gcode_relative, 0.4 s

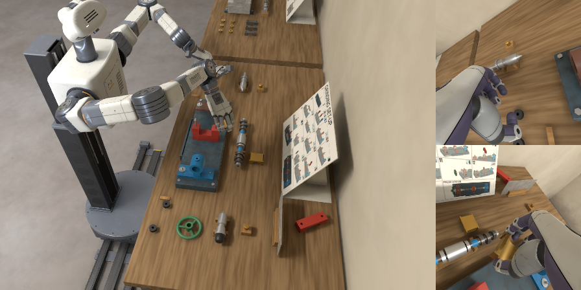R 579 -48 192, 10 7 -99, 59 -80 0, 43, tips 20 23 126, 24 76 127, 4 85 125, -17 70 121, -29 82 111. L 430 343 131, 0 -1 -100, -94 -34 0, 19, tips 17 -23 107, 17 -71 108, 6 -43 75, -10 -40 66, -21 -39 59. Base. Camera 689 -1043 1145, -9 67 -74, 99 14 0

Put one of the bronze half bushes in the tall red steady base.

T1 G91 G1 X-40.1 Y25.1 Z15.4 A-0.1 B0.1 C-14.0 S28.0
T2 G91 G1 X0.0 Y0.0 Z0.0 A0.0 B0.0 C0.0 S19.3
